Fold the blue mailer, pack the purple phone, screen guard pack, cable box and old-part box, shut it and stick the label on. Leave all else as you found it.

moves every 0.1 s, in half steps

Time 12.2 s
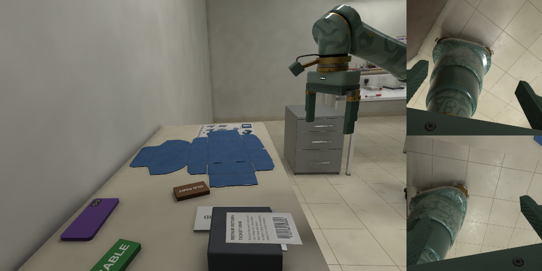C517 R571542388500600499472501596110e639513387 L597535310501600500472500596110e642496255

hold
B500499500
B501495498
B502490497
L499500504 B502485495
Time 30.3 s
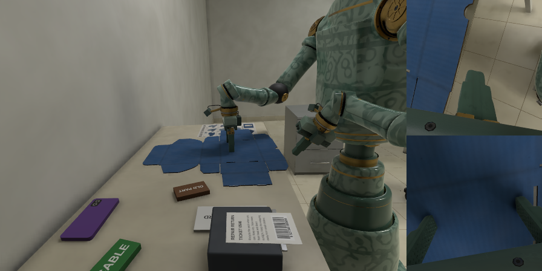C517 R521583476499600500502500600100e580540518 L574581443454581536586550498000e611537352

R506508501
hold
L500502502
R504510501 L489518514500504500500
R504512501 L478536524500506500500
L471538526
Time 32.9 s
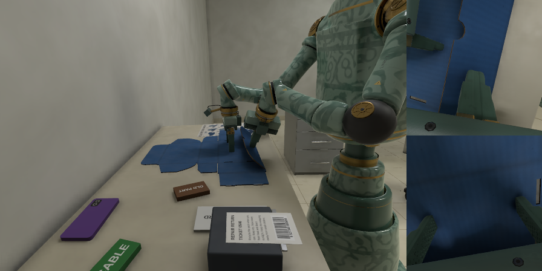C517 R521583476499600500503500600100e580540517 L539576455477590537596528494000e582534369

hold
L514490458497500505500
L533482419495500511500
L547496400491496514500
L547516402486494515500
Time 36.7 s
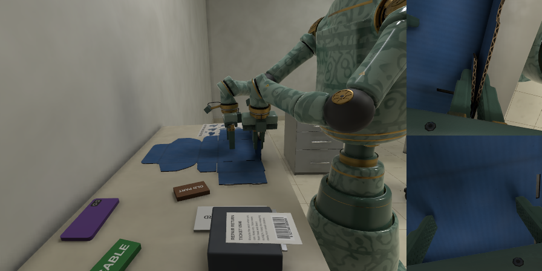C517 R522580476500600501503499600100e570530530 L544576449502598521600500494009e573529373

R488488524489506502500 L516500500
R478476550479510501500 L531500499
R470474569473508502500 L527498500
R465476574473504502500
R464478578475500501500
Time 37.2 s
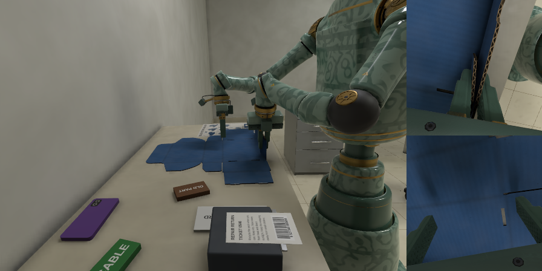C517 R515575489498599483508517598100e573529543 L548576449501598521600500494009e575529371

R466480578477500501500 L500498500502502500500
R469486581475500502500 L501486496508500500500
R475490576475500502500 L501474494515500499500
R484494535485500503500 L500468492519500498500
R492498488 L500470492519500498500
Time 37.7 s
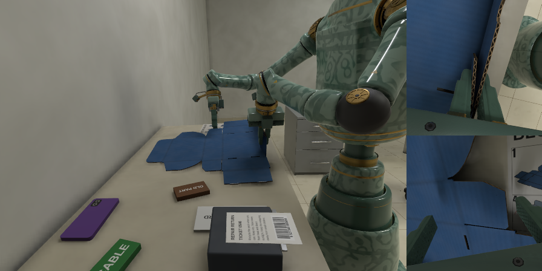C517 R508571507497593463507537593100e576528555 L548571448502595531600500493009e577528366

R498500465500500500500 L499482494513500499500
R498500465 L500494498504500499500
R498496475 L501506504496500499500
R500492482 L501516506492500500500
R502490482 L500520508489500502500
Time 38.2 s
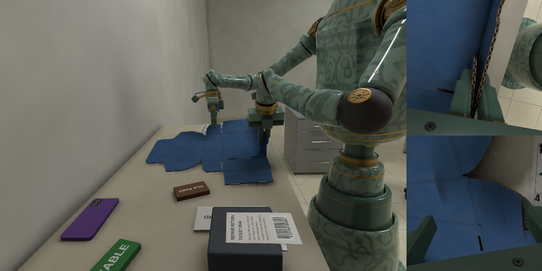C517 R507571500497593463507537593100e574528551 L548571448502595531600499494009e577528366

R502490482 L503520507489502502500
R500490484 L503520507489502502500
R498490481 L501520504489502502500
R498490465504500499500 L501512504492502500500
R496492446508500500480
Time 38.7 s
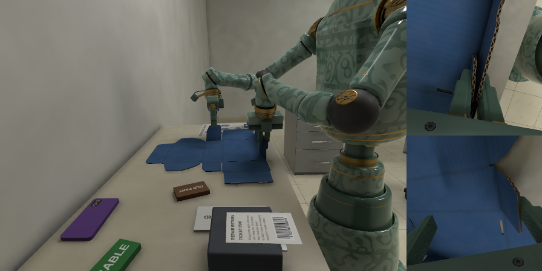C517 R506568493497594465507535593100e572527547 L548576449501598521600500494009e575529371

R496508438510500500500
R498528444513500499475
R499542461513500499500
R500546473508500500494
R501542486504500501500
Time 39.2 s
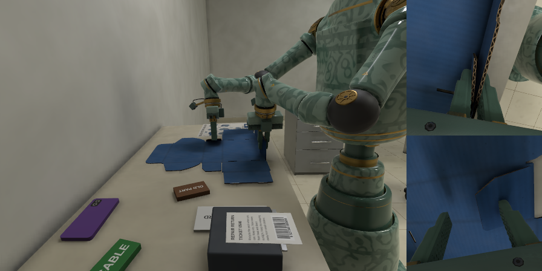C517 R506577481498597474507526596060e568526535 L548576449501598521600500493009e574529371

R501532494
R500518498
hold
R500508500
hold
R501502504
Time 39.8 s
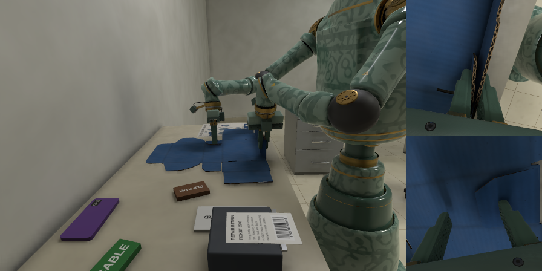C517 R506580481498597475507525597060e568527533 L548576449501598521600501493009e574529371

R503468523500496502500
R506432546502490502500
R515422559503478505500 L502498500
R525436561505468507500
R531450554505464507500
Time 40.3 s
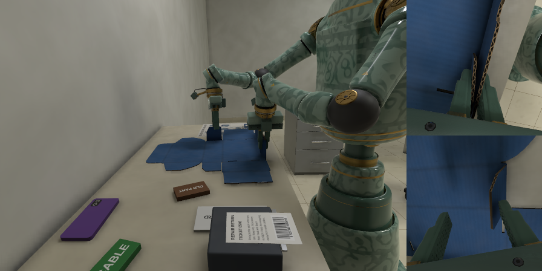C517 R508567490498597477495523597060e569524545 L548576449501598521600500493009e574529371

R535460547505462507500e516496547
R541470538505460507500
R546478531503462507497
R552486524503462507500
R558492517503462507500
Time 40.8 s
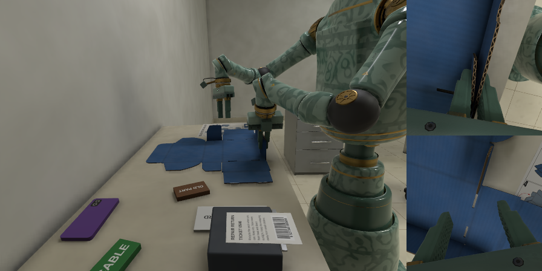C517 R518559501497598479461518590057e575524557 L548576449501598521600500493009e575529371

R563496512501460506500
R565496513501460506500
R565496513501462506500
R565498511501462506500e538510531
R565498511500462508500e539512527
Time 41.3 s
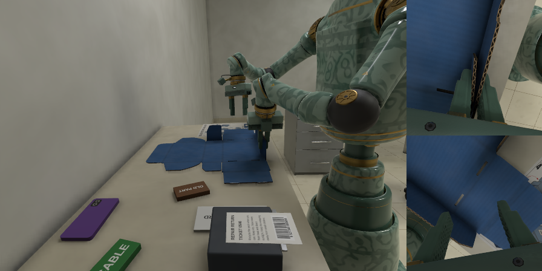C517 R534558504498598479431514571057e584526567 L548576449501598521600500493009e575529371

R565498511502462509500e538508529
R568498509503462507500e537504529
R572500508501462506500
R577502505501462506500
R582504502501462506500
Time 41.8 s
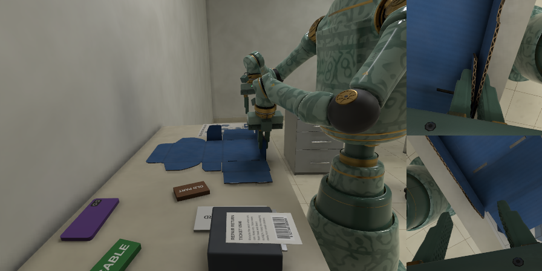C517 R553558506497598479410507544057e595528575 L548576449501598521600500493009e575529371

R580514500503460507500e547514517
R570530499503462507500
R537560498501468506500
R498580498499476504500
R462562495500486502500
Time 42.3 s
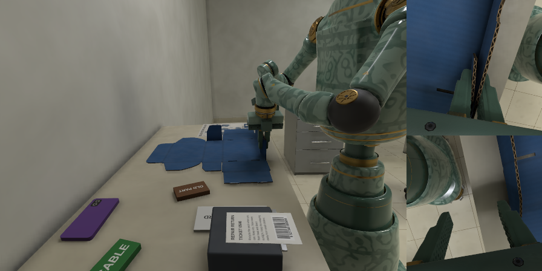C517 R567571506498598479401500511057e609535575 L548576449501598521600500493009e575529371

R437530488e474524461
R430510472e452520450
R441504454e447518445
R461502438e452516442
R477498431e460514442
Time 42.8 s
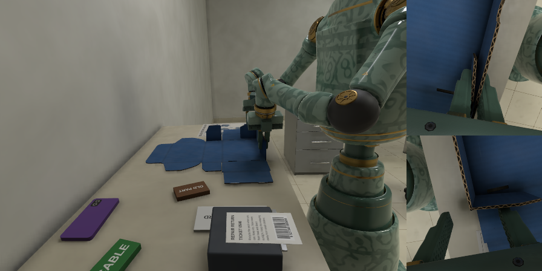C517 R552575497498598479400500509057e598540562 L548576449501598521600500493009e574529371

R490496428e466512443
R495498433e471510446
R497500458
hold
hold
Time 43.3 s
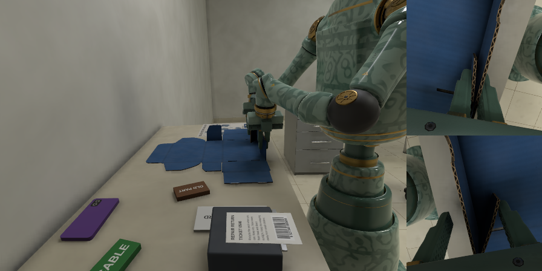C517 R550575484498598479400500509057e592542552 L548576449501598521600500493009e574529371

R502498500500498500460
R500498500500498500460
R500498500500500500460
R502500500500500500473
R502500500500500500500
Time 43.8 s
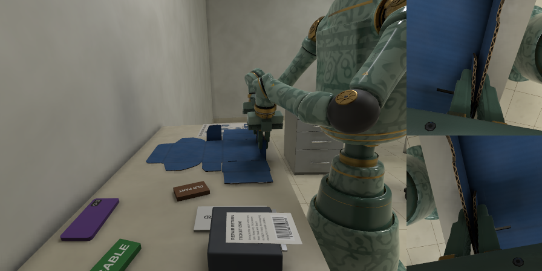C517 R550575484498598479400500508010e592542552 L548576449501598521600500493009e574529371

hold
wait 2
L499496496500502500500
L497492485500502500524
L494482454
L490472420500498500540
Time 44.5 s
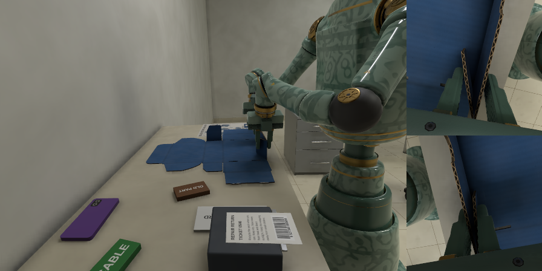C517 R550575484498598479400500508009e592542552 L547575445502598521600500493033e575527367

L483462422501486496521
L475456439501474494507
L472456463500466492500
L470464479500462490500
L466474488500462490500
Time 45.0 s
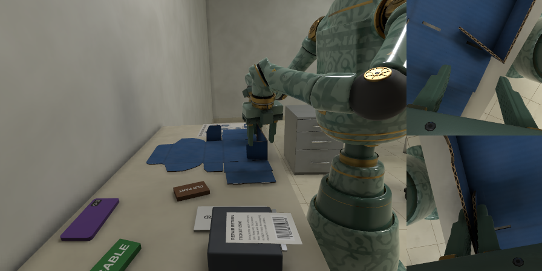C517 R550575484498598479400500508009e592542552 L542565431502598521599495513058e576517357

L465480492502464490505
L464488496504464491500
L464492498504462491504e491500510
L464496498504464491500
L464498498504464491506
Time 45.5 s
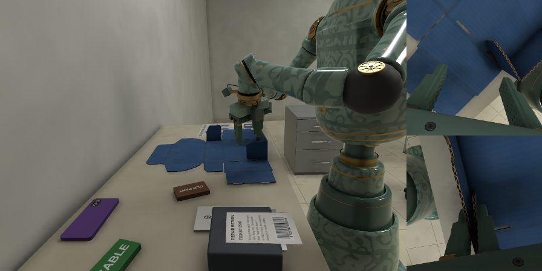C517 R550575484498598479400500508009e592542552 L532561429503597525588486546067e573515358

L461498499505464489500
L461498499505464489505
L461498499504464491500
L463498500504464491505
L461500499504464491500
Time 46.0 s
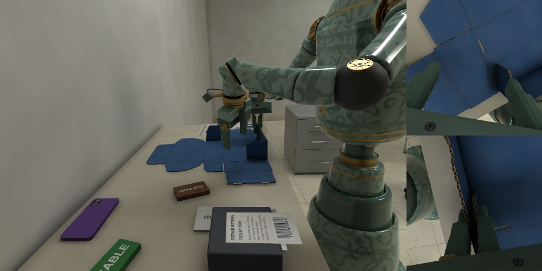C517 R550575484498598479400499508009e592542552 L520561429504595530563474573083e569514362

L461504501504462491505
L462512506504462491500
L461520508503464488505
L461528510503466488500
R500498500498500500500 L459536511505466489503
